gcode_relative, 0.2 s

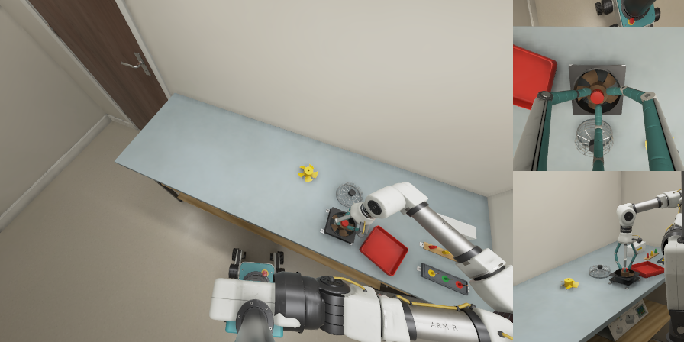R 325 -373 80, 0 0 -100, 76 66 0, 36, tips 0 -24 199, 21 12 199, -21 12 199. Base. Camera 120 -5 935, 45 4 -89, 8 -100 -1

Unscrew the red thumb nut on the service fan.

G91 G1 X0.0 Y0.0 Z0.0 A0.0 B0.0 C0.0 S30.0
M100 (thumb) 0.0 1.1 0.0
M100 (index) -1.3 -0.8 0.0
M100 (middle) 1.7 -0.9 0.0
